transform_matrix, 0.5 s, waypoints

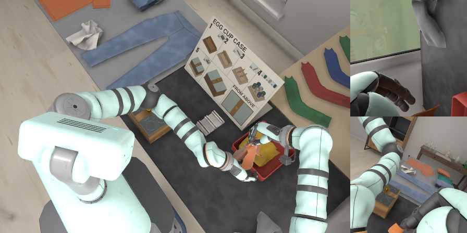R 467 -90 356, -37 11 -92, 3 99 10, 0, tips 9 35 105, 17 40 105, 3 43 107. L 476 -131 161, 76 -2 -65, 3 100 0, 38, tips 13 -14 105, 18 -65 105, 4 -65 105. Base. Camera 87 -229 1228, 24 36 -90, 82 -57 0
right matrix: -0.930 0.033 -0.366 0.467 -0.006 0.994 0.106 -0.090 0.368 0.101 -0.924 0.356; gripper: 0.000; thumb: 0.009 0.035 0.105; index: 0.017 0.040 0.105; middle: 0.003 0.043 0.107
left matrix: -0.647 0.028 0.762 0.476 0.020 1.000 -0.020 -0.131 -0.762 0.002 -0.647 0.161; gripper: 0.038; thumb: 0.013 -0.014 0.105; index: 0.018 -0.065 0.105; middle: 0.004 -0.065 0.105
base: 0.000 0.000 0.000

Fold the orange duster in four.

right matrix: -0.930 0.033 -0.366 0.467 -0.006 0.994 0.106 -0.090 0.367 0.101 -0.925 0.357; thumb: 0.015 0.057 0.097; index: 0.016 0.027 0.099; middle: 0.004 0.034 0.102
left matrix: -0.647 0.029 0.762 0.478 0.020 1.000 -0.021 -0.131 -0.762 0.001 -0.647 0.159
